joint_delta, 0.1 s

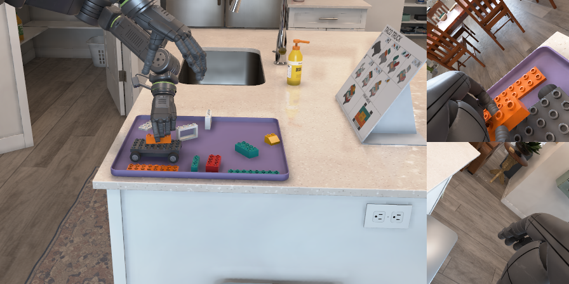R joints 120 29 -118 101 -103 61 -103, 575 -82 339, 0 0 -100, 100 0 0, 81, tips 13 -10 103, 18 89 104, 3 90 105, -11 90 102, -24 88 86. L joints 57 62 -86 92 110 -45 -68, 458 247 58, 1 1 -100, -17 99 1, 5, tips 15 -26 90, 15 -50 92, 5 -38 53, -8 -35 47, -18 -35 43. Torso joints 908. Base. Camera 779 -954 588, -14 91 -40, 99 15 1

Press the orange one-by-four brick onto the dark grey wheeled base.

L493492499498505484467495t501491497i502509495m500500500r500500500l500500500 B500500500
